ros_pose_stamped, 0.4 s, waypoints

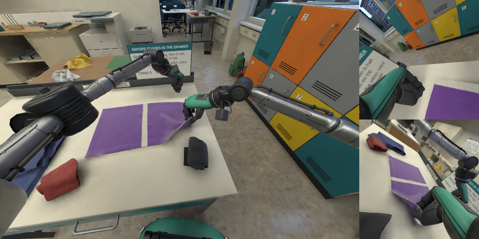R 505 9 877, 6 18 -98, 36 91 19, 0, tips 18 37 125, 21 51 126, 5 46 125, -13 46 122, -28 49 110. L 723 82 870, 0 0 -100, -78 63 0, 0, tips 14 -46 121, 22 -51 126, 3 -47 124, -12 -51 121, -27 -53 109. Base. Head 6 36. Camera 172 9 1232, 68 8 -73, 10 -100 -2
right_pose: {position: {x: 0.5051, y: 0.0090, z: 0.8773}, orientation: {x: 0.185, y: 0.978, z: 0.094, w: 0.012}}
right_gripper: {position: 0.0000}
right_thumb: {thumb_x: 0.0177, thumb_y: 0.0372, thumb_z: 0.1248}
right_index: {index_x: 0.0209, index_y: 0.0513, index_z: 0.1259}
right_middle: {middle_x: 0.0055, middle_y: 0.0456, middle_z: 0.1247}
right_ring: {ring_x: -0.0126, ring_y: 0.0464, ring_z: 0.1220}
right_little: {little_x: -0.0279, little_y: 0.0487, little_z: 0.1096}
left_pose: {position: {x: 0.7232, y: 0.0817, z: 0.8702}, orientation: {x: -0.432, y: 0.902, z: 0.000, w: 0.002}}
left_gripper: {position: 0.0000}
left_thumb: {thumb_x: 0.0139, thumb_y: -0.0460, thumb_z: 0.1214}
left_index: {index_x: 0.0216, index_y: -0.0507, index_z: 0.1256}
left_middle: {middle_x: 0.0033, middle_y: -0.0474, middle_z: 0.1239}
left_ring: {ring_x: -0.0121, ring_y: -0.0509, ring_z: 0.1213}
left_little: {little_x: -0.0272, little_y: -0.0525, little_z: 0.1092}
base: {forward: 0.0000, left: 0.0000, turn_left: 0.000}
head: {pan: 0.099, tilt: 0.620}

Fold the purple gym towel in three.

right_pose: {position: {x: 0.5024, y: 0.0133, z: 0.8811}, orientation: {x: 0.172, y: 0.981, z: 0.085, w: 0.013}}
right_thumb: {thumb_x: 0.0201, thumb_y: 0.0754, thumb_z: 0.1043}
right_index: {index_x: 0.0187, index_y: 0.0276, index_z: 0.1148}
right_middle: {middle_x: 0.0055, middle_y: 0.0358, middle_z: 0.1193}
left_pose: {position: {x: 0.7232, y: 0.0862, z: 0.8754}, orientation: {x: -0.431, y: 0.902, z: 0.001, w: 0.001}}
left_thumb: {thumb_x: 0.0140, thumb_y: -0.0409, thumb_z: 0.1224}
left_index: {index_x: 0.0214, index_y: -0.0498, index_z: 0.1256}
left_middle: {middle_x: 0.0035, middle_y: -0.0505, middle_z: 0.1259}
left_ring: {ring_x: -0.0121, ring_y: -0.0511, ring_z: 0.1213}
left_little: {little_x: -0.0272, little_y: -0.0527, little_z: 0.1093}
base: {forward: 0.0001, left: 0.0000, turn_left: 0.000}
head: {pan: 0.097, tilt: 0.621}
